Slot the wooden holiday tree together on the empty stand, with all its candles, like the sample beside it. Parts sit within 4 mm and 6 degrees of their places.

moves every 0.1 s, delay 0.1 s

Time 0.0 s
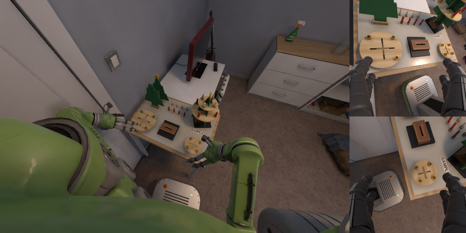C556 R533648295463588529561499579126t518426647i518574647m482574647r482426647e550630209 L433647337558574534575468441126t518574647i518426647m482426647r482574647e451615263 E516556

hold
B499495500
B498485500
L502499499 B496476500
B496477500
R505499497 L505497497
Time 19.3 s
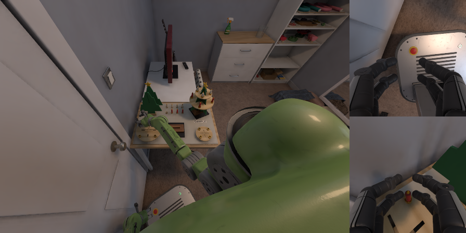C553 R437680379431553548557500582022t518481647i518518647m482518646r482482646e524641285 L448774234505600508591492542039t518528647i518472647m482472647r482528647e461642200 E469553

R506481502t500501500
R514485506499500500500m500500501
R524491510499500499500
R535492516499500498500
R543492520498501497500m500499500e508501506
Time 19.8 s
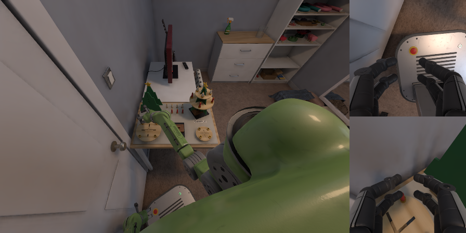C553 R445672382431554548557500582021t518482647i518519647m482519647r482482646e527640286 L448774234505600508591492542039t518528647i518472647m482472647r482528647e461642200 E469553

R546493521498501497500e508501508
R546495521498500498500
R546499522499500498500
R545505522499500497500
R545510523498500497500
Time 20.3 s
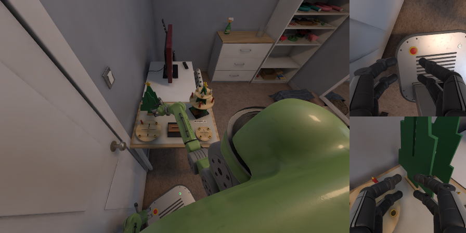C553 R470670394434559546558501582021t518482647i518519647m482518647r482482646e531639292 L448773234505600508591492542039t518528647i518472647m482472647r482528647e461642200 E469553

R544512524498501497500
R542513522498501497500
R540513520
R531512516499500498500
R519510511
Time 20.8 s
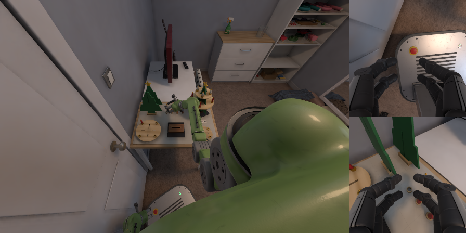C553 R494678407436563544558501582021t518482647i518519647m482518647r482482646e536635302 L448773234505600508591492542039t518528647i518472647m482472647r482528647e461642199 E469553

R509504505
hold
R500499499
hold
R499499499
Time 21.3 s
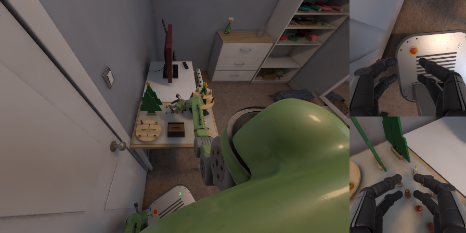C553 R497679409437564544558501582021t518482647i518519647m482518647r482482646e537635304 L448774234505600508591492542039t518528647i518472647m482472647r482528647e461642200 E469553

R495502501500500499500
R492506503
R493509503
R497512501t500504500i500497500m500496500r500502500
R499512500501500499500t500506500i500495500m500494500r500505500
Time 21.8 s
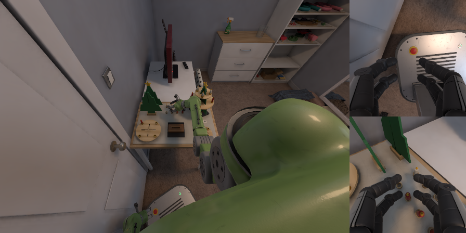C553 R494683410437565544558501582021t518482647i518519647m482518647r482482646e536634306 L448774234505600508591492542039t518528647i518472647m482472647r482528647e461642199 E469553

R500512498i500495500
R500507498t500506500i500495500m500494500r500505500
R500501499t500506500i500495500m500494500r500505500
Rt500506500i500495500m500494500r500505500
R500498499t500506500i500495500m500499499r500500499
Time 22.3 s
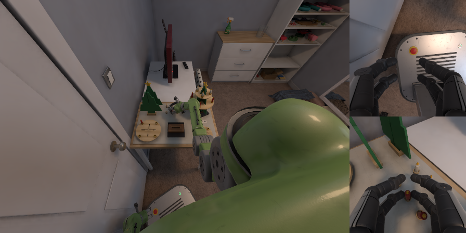C553 R494687410438565544558499582005t518491647i518512647m482512648r482487647e536635306 L448773234505600508591492542039t518528647i518472647m482472647r482528647e461642199 E469553

R500492499i500495500r500500499
R500485499i500495500
R499480498t500503498i500496498m500492498r500506498
R497481496t500506496i500491495m500487495r500512496
R492484491500501501500t500504498i500496497m500491498r500508498
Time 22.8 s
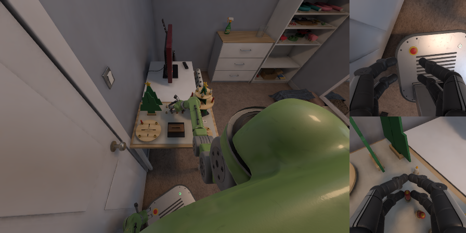C553 R494681410438565544558499582000t518495647i518508647m482511647r482486647e535634305 L448773234505600508591492542039t518528647i518472647m482472647r482528647e461642199 E469553

R486489484500503501500r500507498
R477491475500504500500t500503499
R469491467501505501500
R465493463501506501500
R465496462501506501500m500493497
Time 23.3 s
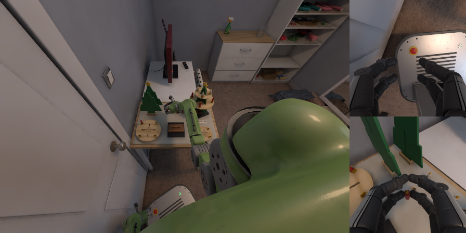C553 R482675397441564549564500577000t518496646i518508646m482510648r482486647e532639289 L448773234505600508591492542039t518528647i518472647m482472647r482528647e461642199 E469553

R465500463501505501500
R468504465500505501500
R475505473500504501500
R483505482500502501500t500502498
R491503490
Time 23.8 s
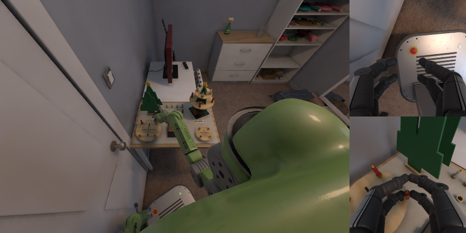C553 R465677380445563555571500570000t518496646i518508646m482510647r482486647e533641276 L448774235505600508591492542039t518528647i518472647m482472647r482528647e461642200 E469553

R498501497500500500500t500502499
hold
hold
hold
R501502500
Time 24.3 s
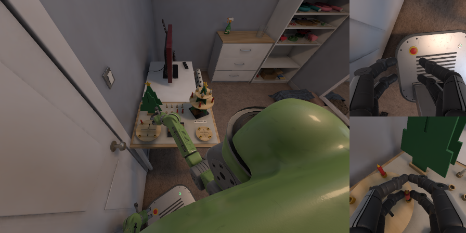C553 R464677379446563555571500570000t518495646i518508646m482510647r482486647e533641276 L448774234505600508591492542039t518528647i518472647m482472647r482528647e461642200 E469553

R502504500
R502505500
R501505500
R500505500
R500505500
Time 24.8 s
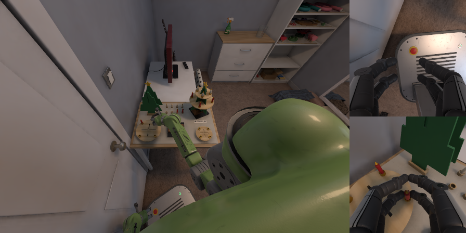C553 R465680380446563555571500570000t518495646i518508646m482510647r482486647e533641276 L448774234505600508591492542039t518528647i518472647m482472647r482528647e461642200 E469553

R500505499i500497499
R500505499
hold
hold
hold
Rt500501499i500498499m500494498r500506498
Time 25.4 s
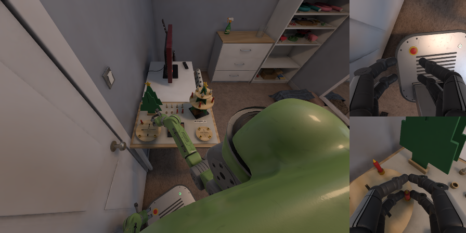C553 R465682380445563555571500570000t518495646i518508646m482510647r482486647e533642276 L448774234505600508591492542039t518528647i518472647m482472647r482528647e461642200 E469553

R501501499t500495500i500503500m500500499r500502499
Rt500488500i500509500m500506499r500497499
R500499500t500487500i500511500m500508499r500495499
R500491500m500508499r500495500
R500482500i500504500m500505500
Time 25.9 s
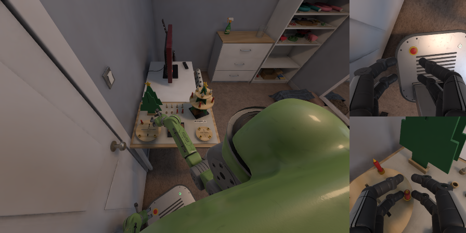C553 R465681380445563555571500570019t518482646i518517646m482517646r482483646e533641276 L448774234505600508591492542039t518528647i518472647m482472647r482528647e461642200 E469553

R502479500500501500500m500502500
R504480502500503500500
R509485505500506500500
R515490509500510500500
R521495513500513500500
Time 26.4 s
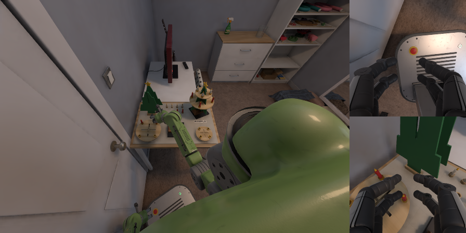C553 R469672382451563560577500563022t518481646i518519646m482519646r482481647e533640276 L448774235505600508591492542039t518528647i518472647m482472647r482528647e461642200 E469553

R524498516500516500500
R525501517500518500500
R525502517500518500500
R526503517500518499500
R526504517500518499500
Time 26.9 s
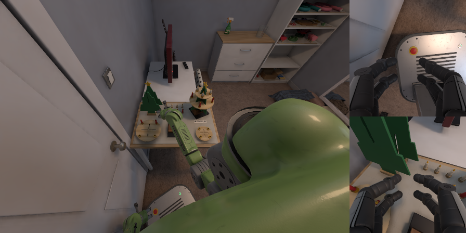C553 R483673392472564572593500536022t518481646i518519646m482519646r482481647e532640277 L448774235505600508591492542039t518528647i518472647m482472647r482528647e461642200 E469553

R525505517500518500500
R525505518500518500500
R526505518500517500500
R526506517500517500500
R524508516500517499500
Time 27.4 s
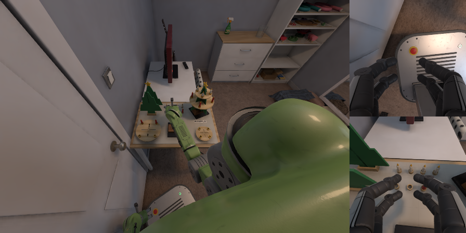C553 R498676402497564577600501503022t518481646i518519646m482519646r482481647e530639283 L448774234505600508591492542039t518528647i518472647m482472647r482528647e461642200 E469553

R523508515500517499500
R518506512500513500500
R513505508500509500500
R507502504500505500500
hold
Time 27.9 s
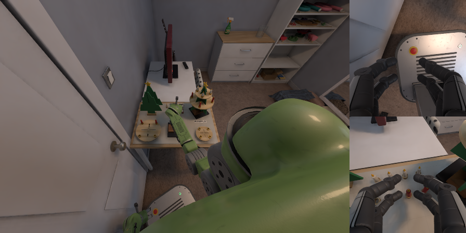C553 R507680408513564576598500482022t518481646i518519646m482519646r482481647e528638289 L448774234505600508591492542039t518528647i518472647m482472647r482528647e461642199 E469553

hold
hold
R500503503
R501508506
R501510505
R501511502500499500500t500502500i500498500m500498500r500503500
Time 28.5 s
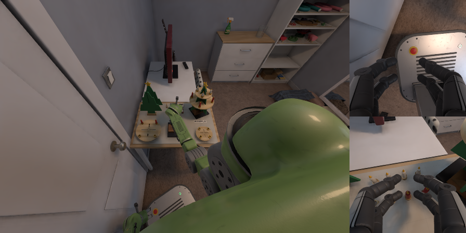C553 R507682410514564575598500482022t518481646i518519646m482519646r482481647e527638292 L448774234505600508591492542039t518528647i518472647m482472647r482528647e461642200 E469553

R500512500t500504500i500496500m500496500r500505500
R500511499m500496500
R500506499t500504500i500496500m500496500r500505500
Rt500504500i500496500m500496500r500505500
Ri500496500m500496500r500505500
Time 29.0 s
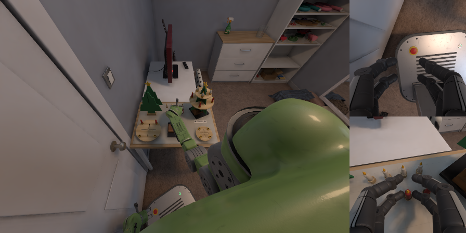C553 R507687411513564575599500483013t518486646i518514646m482515646r482487647e527638292 L448774234505600508591492542039t518528647i518472647m482472647r482528647e461642200 E469553

R500498499t500504500i500496500m500496500r500505500
R500491499t500504501i500496501m500501500r500500499
R500484499i500496500r500500499
R500482498t500504500i500495500m500500499
R498482496500499500500i500497500m500498500r500501500
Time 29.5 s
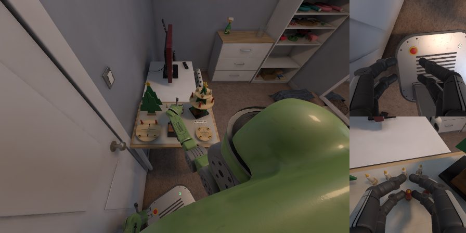C553 R507683410513564575599500483002t518491647i518509647m482515647r482488647e527638291 L448774234505600508591492542039t518528647i518472647m482472647r482528647e461642200 E469553

R491485488500497500500t500504498i500495498m500493498r500506498
R483488479500495500500t500507497i500490495m500487496r500512496
R475491470501492499500t500510494i500485491m500482492r500517492
R468492464501490500500t500503498i500495497m500493497r500507497
R465493463500489500500t500501499i500498499m500496498r500504498
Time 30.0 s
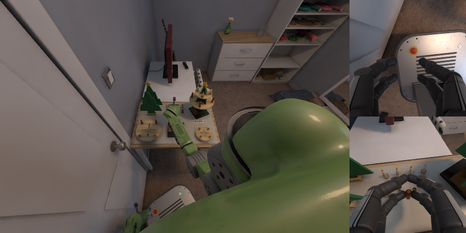C553 R498677400506564577600500493000t518494646i518506645m482512646r482490646e529639281 L448774234505600508591492542039t518528647i518472647m482472647r482528647e461642200 E469553

R464494463500489500500
R463496464501489500500t500501499i500498499
R463498465500488500500
R462500467500488501500
R460501468500489501500
